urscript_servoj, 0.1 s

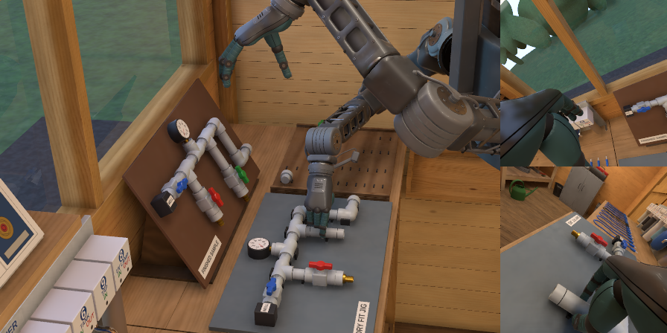R joints 25 46 -53 118 58 -58 -18, 397 -80 37, 0 0 -100, 33 94 0, 10, tips 15 30 124, 16 64 125, 6 45 62, -10 43 56. L joints 111 34 -69 88 -104 101 -129, 565 143 553, 0 0 -100, -100 0 0, 96, tips 15 12 123, 21 -106 124, 4 -106 125, -13 -107 122. Torso joints 629. Base. Camera 686 1536 1107, -6 -88 -47, -99 10 -5
servoj([0.4446, 0.7988, -0.9271, 2.0550, 1.0083, -1.0111, -0.3066]) # right
rq_move(229) # right
set_thumb([0.015, 0.030, 0.124]) # right
set_index([0.016, 0.064, 0.125]) # right
set_middle([0.006, 0.045, 0.062]) # right
set_ring([-0.010, 0.043, 0.056]) # right
servoj([1.9409, 0.5961, -1.2129, 1.5415, -1.8075, 1.7598, -2.2585]) # left
rq_move(0) # left
set_thumb([0.015, 0.012, 0.123]) # left
set_index([0.021, -0.106, 0.124]) # left
set_middle([0.004, -0.106, 0.125]) # left
set_ring([-0.013, -0.107, 0.122]) # left
set_torso([0.629])
set_base([0.000, 0.000, 0.0000])

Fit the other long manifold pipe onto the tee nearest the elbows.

servoj([0.4521, 0.7967, -0.9238, 2.0408, 1.0226, -1.0115, -0.3206]) # right
rq_move(255) # right
set_thumb([0.017, 0.044, 0.120]) # right
set_index([0.018, 0.052, 0.121]) # right
set_middle([0.006, 0.045, 0.063]) # right
